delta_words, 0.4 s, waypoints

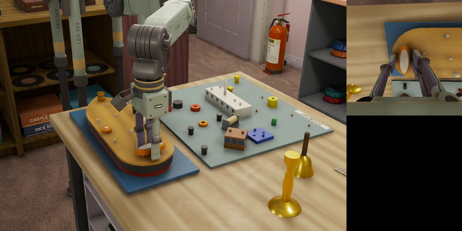R -51 513 842, 0 100 0, -47 0 88, 39. Base. Camera 587, 0 46 89, 100 0 0

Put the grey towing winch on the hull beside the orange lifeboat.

R right 24 up 40 away 24 ccw 2 B500500500
